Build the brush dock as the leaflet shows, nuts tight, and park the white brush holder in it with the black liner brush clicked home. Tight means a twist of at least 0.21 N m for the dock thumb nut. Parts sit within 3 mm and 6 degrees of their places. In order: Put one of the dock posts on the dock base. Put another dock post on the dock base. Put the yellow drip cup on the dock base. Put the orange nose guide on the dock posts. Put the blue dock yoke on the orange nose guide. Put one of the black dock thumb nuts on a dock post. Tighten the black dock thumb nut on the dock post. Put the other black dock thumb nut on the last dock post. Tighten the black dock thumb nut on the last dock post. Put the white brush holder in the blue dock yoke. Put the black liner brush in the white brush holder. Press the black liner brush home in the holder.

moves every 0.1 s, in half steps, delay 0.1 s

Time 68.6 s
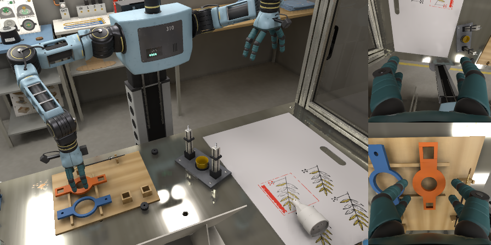C534 R400683432500600500462500593082t519451631i519549631m481549631r481451631e357597488 L563597491500600500413500451111t519566631i519434631m481434631r481566631e578575559

R502544502
R500534502
R500522502
hold
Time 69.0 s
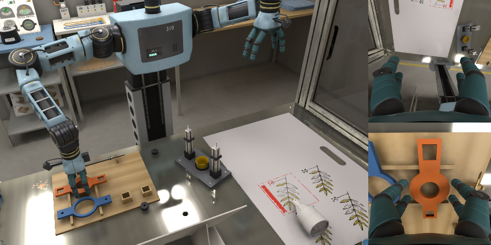C534 R400690432500600500461500592082t519451631i519549631m481549631r481451631e358599486 L563597491500600500413500451111t519566631i519434631m481434631r481566631e578575559

R500504502
hold
hold
hold
Rt500506500i500494500m500494500r500506500
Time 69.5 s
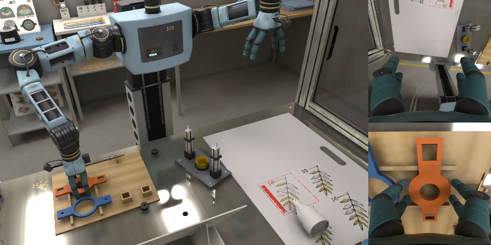C534 R400691432500600500461500592082t519451631i519549631m481549631r481451631e359600485 L563597491500600500413500451111t519566631i519434631m481434631r481566631e578575559

Rr500510500
Ri500494500r500505500
Rt500505500i500494500m500494500r500505500
Rt500506500i500490500m500490500r500509500
Rt500521498i500469496m500468496r500532495
Rt500534493i500451485m500451485r500550484
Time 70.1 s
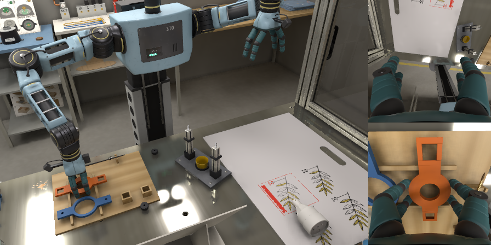C534 R400691432500600500461500592069t519457631i519543631m481543631r481457631e359600485 L563597491500600500413500451111t519566631i519434631m481434631r481566631e578575559

Rt500537490i500446479m500446479r500555478
R500494502t499535491i500448481m500448481r500552480
R504478504500502498500t499531493i500452485m500452485r500547484
R514458505500504498500t499527495i500457488m500457488r500542487
R539442511500512500500t499524496i500460490m500460490r500539490
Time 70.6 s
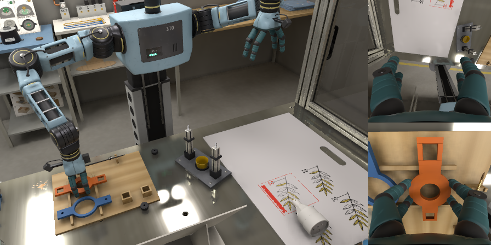C534 R400690432500600500461500592066t520460631i519542631m481542631r481460631e359600485 L563597491500600500413500451111t519566631i519434631m481434631r481566631e578575559

R569434517500518500500t499523496i500462491m500462491r500537491
R598434524500528500500t499522497i500464492m500464492r500536492
R620436528500534500500r500535492
R632442531502540500500e541512447
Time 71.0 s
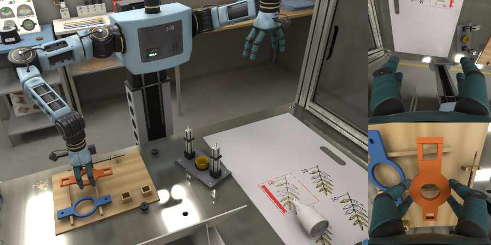C534 R409681434500600500470500595066t519460631i519542631m481542631r481459631e359599485 L563597491500600500413500451111t519566631i519434631m481434631r481566631e578575559

R639446533502544500500
R640448533500548500500
R641448535500552500500
R641448535500554500500
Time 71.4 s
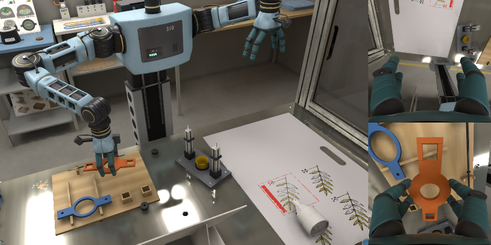C534 R430672438500600500493500600066t519460631i519542631m481542631r481459631e366601477 L563597491500600500413500451111t519566631i519434631m481434631r481566631e578575559

R641448535502556498500
R641450535502556498500
R641450535502556498500
R641450535500554498500e617496448
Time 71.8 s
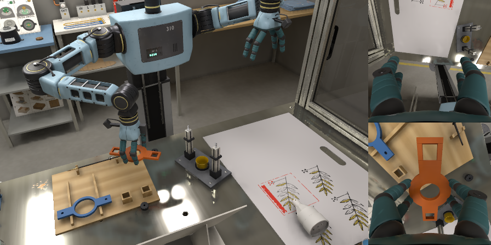C534 R456663444500600501527499596066t519460631i519542631m481542631r481459631e384604464 L563597491500600500413500451111t519566631i519434631m481434631r481566631e578575559

R639450535500554498500
R639450535500550498500
R639450535500548498500
R635452535500544498500
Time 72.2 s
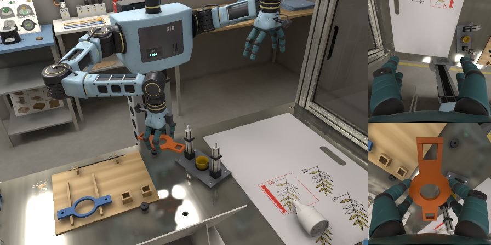C534 R478655449501600501553499584066t519460631i519542631m481542631r481459631e404602458 L563597491500600500413500451111t519566631i519434631m481434631r481566631e578575559

R631458533500538498500
R616468530500532498500
R602480527500524498500
R576500521500518498500
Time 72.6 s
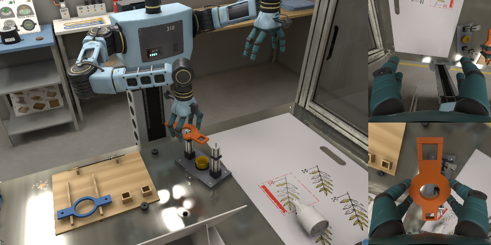C534 R497650453501600501569499573066t519460631i519542631m481542631r481459631e420601457 L563597492500600500413500451111t519566631i519434631m481434631r481566631e578575559

R551514515500512498500i501464492m501464492r501536491
R529518508
hold
hold
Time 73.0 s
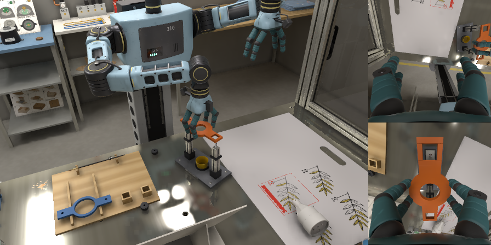C534 R508651456501600501575498566066t519460631i519542631m481542631r481459631e431601459 L563597492500600500413500451111t519566631i519434631m481434631r481566631e578575559

hold
Ri501464492m501464492r501535492
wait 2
R496498500i501464492m501464492r501536492
R494498500i501464492m501464492r501536491
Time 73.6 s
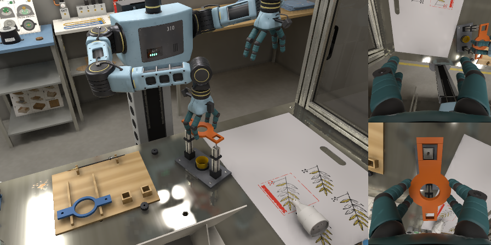C534 R508651456502600501575498566066t519460631i519542631m481542631r481459631e430601459 L563597492500600500413500451111t519566631i519434631m481434631r481566631e578575559

Ri501464492m501464492r501536492
Ri501464492m501464492r501536492
R496500500i501464492m501464492r501536492
Ri501464492m501464492r501536492
Ri501464492m501464492r501536491
Ri501464492m501464492r501536491
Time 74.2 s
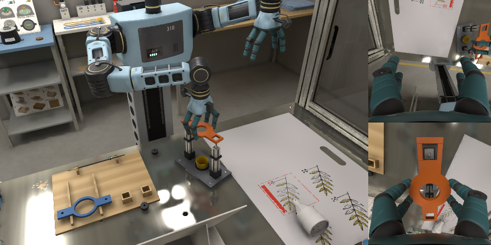C534 R507651456502600501575498566066t519460631i519542631m481542631r481459631e430601459 L563597492500600500413500451111t519566631i519434631m481434631r481566631e578575559

R498502500i501464492m501464492r501536491
R500510498i502464492m502464492r502536492
R500518498i502464492m502464492r502536492
R500526498i502464492m502464492r502536492
R500530500i502464492m502464492r502536491
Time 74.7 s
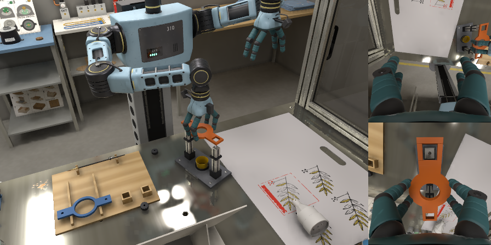C534 R508653456502600501575498566066t519460631i519542631m481542631r481459631e430602459 L563597492500600500413500451111t519566631i519434631m481434631r481566631e578575559

R498530500498500498500i502464492m502464492r502536491
R498524500i502464492m502464492r502536491
R498518502i502464492m502464492r502536492
R498512502i502464492m502464492r502536492
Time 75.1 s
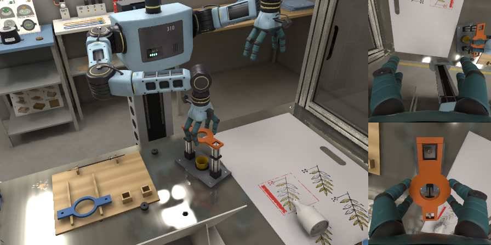C534 R508658455502600500575498566066t519460631i519542631m481542631r481459631e430604459 L563597492500600500413500451111t519566631i519434631m481434631r481566631e578575559

R498510502i502464492m502464492r502536492
R498510500i502464492m502464492r502536491
R498512500i502464492m502464492r502536491
R498512500i502464492m502464492r502536491
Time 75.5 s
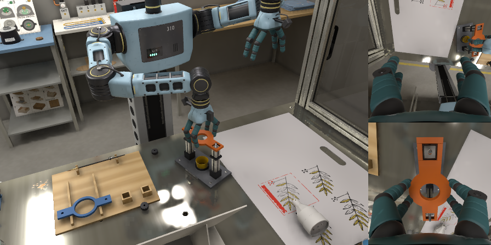C534 R508660455502600500575498566066t519460631i519542631m481542631r481459631e430605459 L563597492500600500413500451111t519566631i519434631m481434631r481566631e578575559

Ri502464492m502464492r502536492
Ri502464492m502464492r502536492
Ri502464492m502464492r502536491
Ri502464492m502464492r502536491
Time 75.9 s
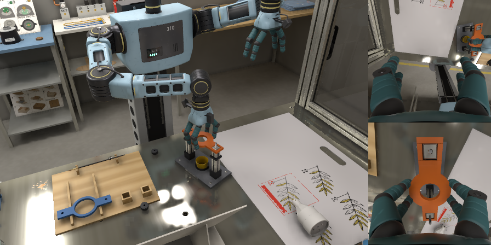C534 R508661455502600500575498566066t519460631i519542631m481542631r481459631e430606459 L563597492500600500413500451111t519566631i519434631m481434631r481566631e578575559

Ri502464492m502464492r502536491
R498502502i502464492m502464492r502536492
R498516502i502464492m502464492r502536492
R498534504i502464492m502464492r502536491
R498540504i502464492m502464492r502536491
R498538504i502464492m502464492r502536491
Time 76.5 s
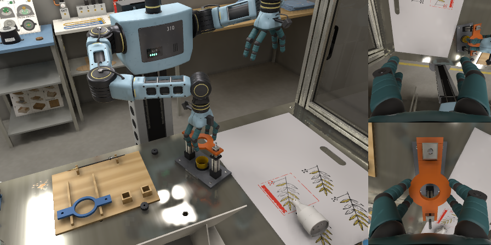C534 R508665455502600500575498566066t519460631i519542631m481542631r481459631e430607459 L563597492500600500413500451111t519566631i519434631m481434631r481566631e578575559

R496524502i502464492m502464492r502536492
Ri502464492m502464492r502536492
Ri502464492m502464492r502536491
Ri502464492m502464492r502536491
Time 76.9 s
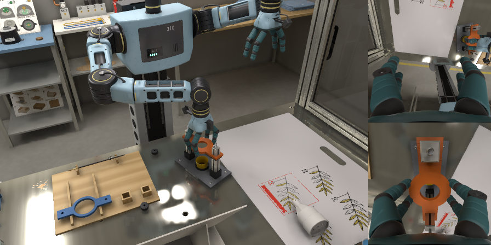C534 R508669455502600500575498566067t519459631i519542631m481542631r481459631e430609460 L563597492500600500413500451111t519566631i519434631m481434631r481566631e578575559

Ri502464492m502464492r502536491
Ri502464492m502464492r502536492
R498502502t499511499i501481498m501481498r501519498
Rt500501500i500500501m500501500r500500499
Rt500498500i500502500m500502500r500498500
Rt500496500i500504500m500504500r500496500
Rt500489500i500509499m500509500r500490500
Rt499486500i500513500m500513500r500486500
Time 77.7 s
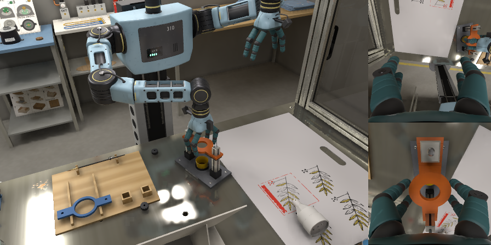C534 R508669456502600500575498566074t519456631i519546631m481546631r481456631e430609460 L563597492500600500413500451111t519566631i519434631m481434631r481566631e578575559

Rt499491500i500508500m500508500r500490500
Ri500503500m500503500r500496500
Rt500501500
R498498500
R498480500
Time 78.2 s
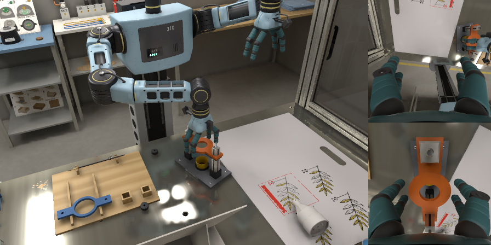C534 R508669456502600500575498566092t519446631i519554631m481555631r481446631e430609460 L563597492500600500413500451111t519566631i519434631m481434631r481566631e578575559

R498450500500498500500
R479424491500492500500
R448416477500482500500
R411434458500472500500
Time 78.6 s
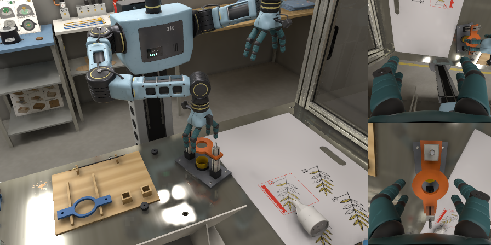C534 R506660454503600500572498569092t519446631i519554631m481554631r481446631e427605459 L564597492500600500413500451111t519566631i519434631m481434631r481566631e578575559

R382468444500464502500
R365502435502458502500
R357526433502452502500
R355538434500446502500
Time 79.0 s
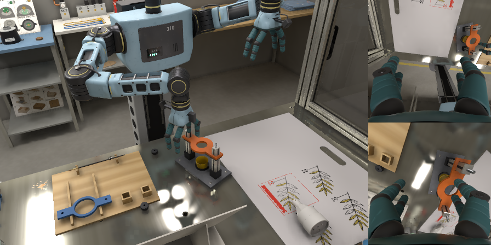C534 R486657445502600501556498583092t519446631i519554631m481554631r481446631e410604457 L563597492500600500413500451111t519566631i519434631m481434631r481566631e578575559

R355542434500444502500
R357542433498442504500
R357542433498440502500
R357544435498440502500
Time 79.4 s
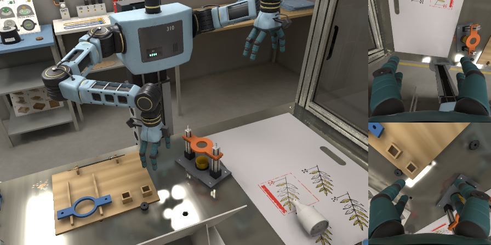C534 R464664434501600501527498596092t519446631i519554631m481554631r481446631e392605461 L563597492500600500413500451111t519566631i519434631m481434631r481566631e578575559

R357544435500440502500
R357544435498442502500e434494532
R359542433498442502500e442492532
R361542435498446502500
